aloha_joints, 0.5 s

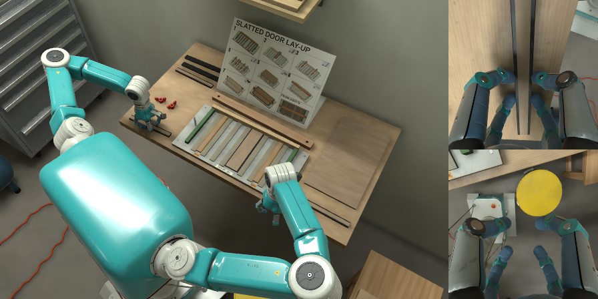R joints 115 85 -101 129 -71 77 16, 361 -292 934, 0 -1 -100, -71 -70 1, 45, tips 0 -29 123, 29 0 123, 0 29 123, -29 0 123. L joints 55 87 -58 136 -95 80 -55, 327 332 812, 1 0 -100, -47 -88 -1, 31, tips 0 23 123, 22 0 123, 0 -22 123, -23 0 123. Torso joints 336. Base. Camera -52 -552 2005, 36 41 -84, 73 -69 -3
[0.965, 1.526, -1.013, 2.376, -1.657, 1.390, -0.959, 0.25, 0.000, 0.023, 0.123, 0.022, 0.000, 0.123, 0.000, -0.022, 0.123, -0.023, 0.000, 0.123, 2.002, 1.481, -1.756, 2.246, -1.233, 1.349, 0.284, 0.36, 0.000, -0.029, 0.123, 0.029, 0.000, 0.123, 0.000, 0.029, 0.123, -0.029, 0.000, 0.123, 0.336, 0.000, 0.000, 0.000]

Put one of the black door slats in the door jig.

[1.010, 1.553, -0.974, 2.388, -1.580, 1.428, -0.954, 0.09, 0.000, 0.002, 0.111, -0.007, 0.000, 0.106, 0.000, 0.007, 0.105, 0.006, 0.000, 0.106, 2.003, 1.482, -1.756, 2.246, -1.233, 1.349, 0.283, 0.36, 0.000, -0.030, 0.123, 0.029, 0.000, 0.123, 0.000, 0.029, 0.123, -0.029, 0.000, 0.123, 0.336, 0.000, 0.000, 0.000]
